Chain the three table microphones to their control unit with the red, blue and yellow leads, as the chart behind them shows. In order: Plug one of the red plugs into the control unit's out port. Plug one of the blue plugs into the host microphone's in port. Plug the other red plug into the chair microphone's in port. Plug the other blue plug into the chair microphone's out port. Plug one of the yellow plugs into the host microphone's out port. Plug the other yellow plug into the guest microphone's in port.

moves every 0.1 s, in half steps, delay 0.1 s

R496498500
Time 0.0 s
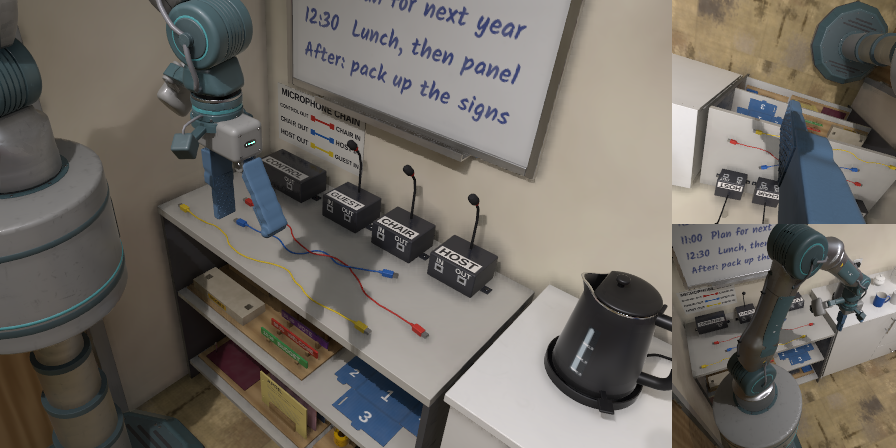C535 R459612416500600500427500568090e392490451

B500497500
B501488500
B503475500
B505463500
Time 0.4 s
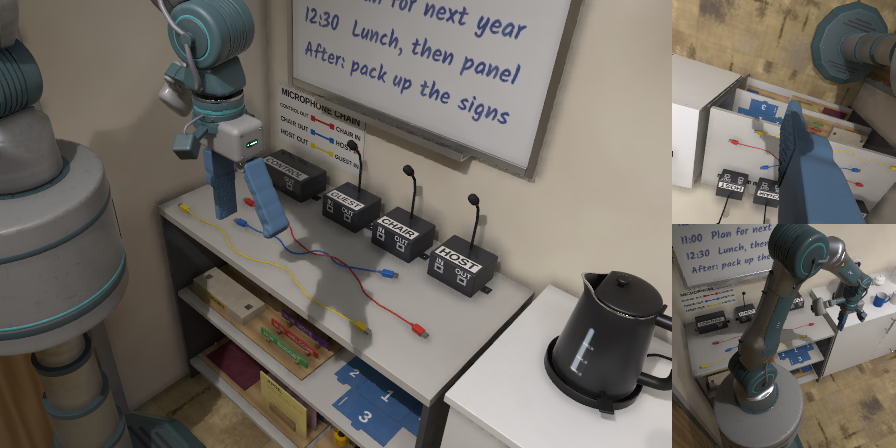C535 R462611414500600500427500568090e397490448

R505500496 B505454500
B506446500
B507441500
B507439500
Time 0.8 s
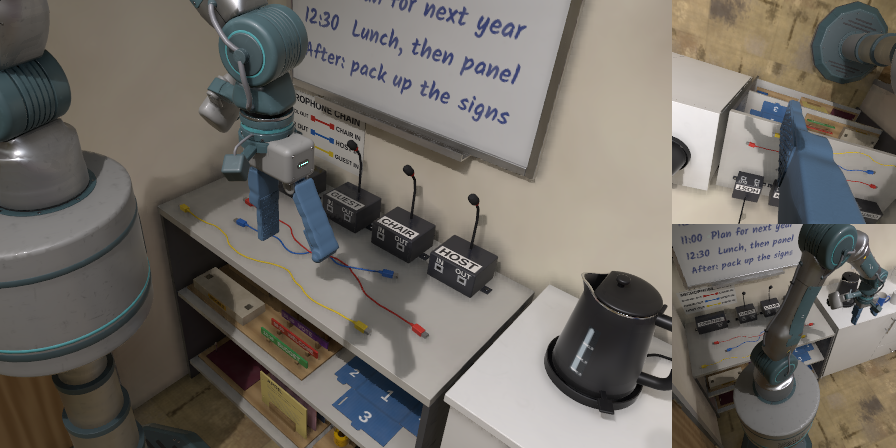C535 R481612400500600500427500568090e415490434

B506440500
B506444500
B506450500
B505458500
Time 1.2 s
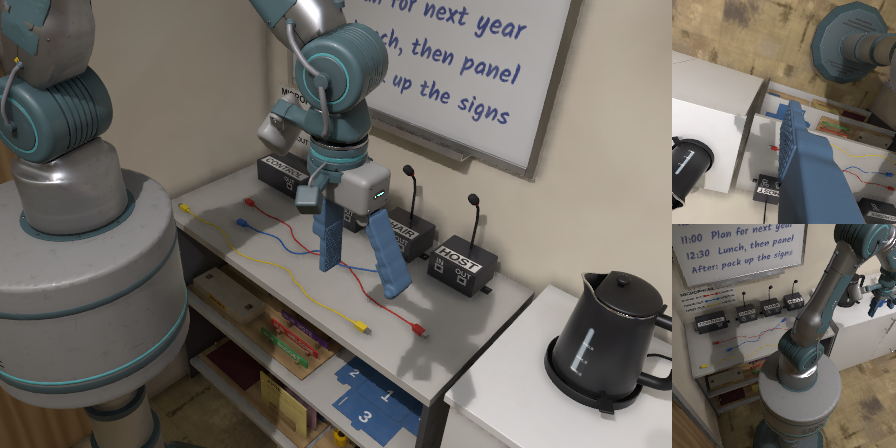C535 R501612386500600500427500568090e434490421

B503469500
B502481500
hold
hold
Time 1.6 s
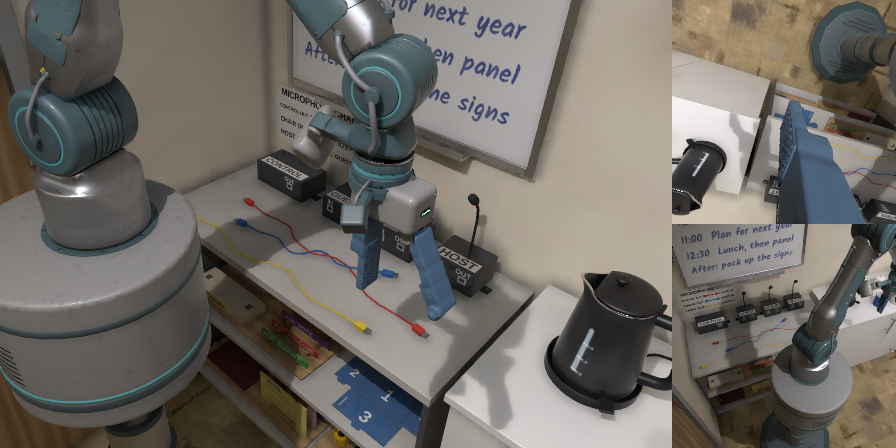C535 R508612380500600500427500568090e441489415

hold
hold
hold
hold
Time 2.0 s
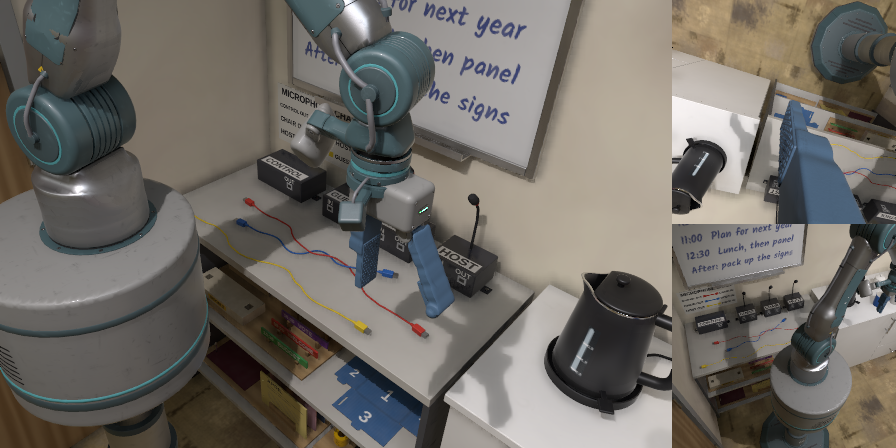C535 R508612380500600500427500568090e441490415

hold
hold
hold
hold
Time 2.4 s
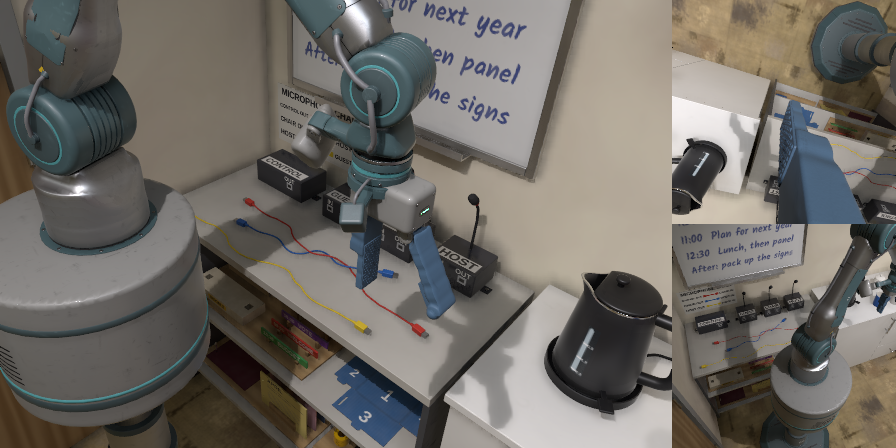C535 R508612381500600500427500568090e441490415

R502498515500500500460
R510498537500498500460
R520498571500496500460
R526500600502494501500
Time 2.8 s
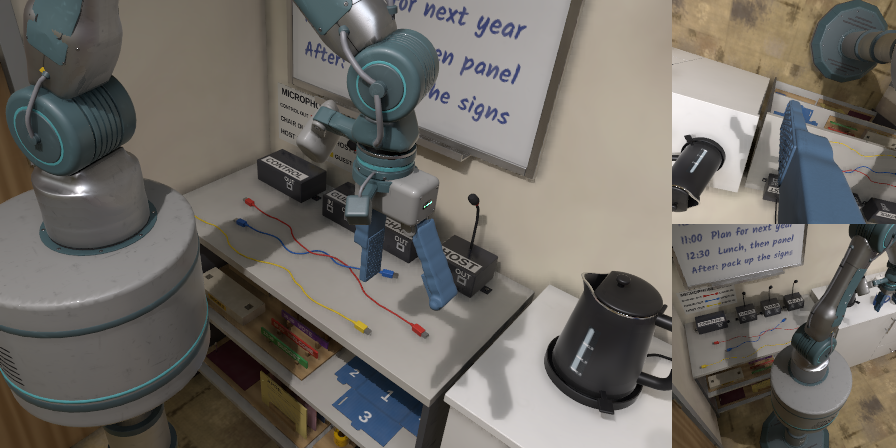C535 R511612388500600500426500567071e442490418

R528500620502488501461
R526502630503484502500
R520502634505478503500
R514502632505474503500
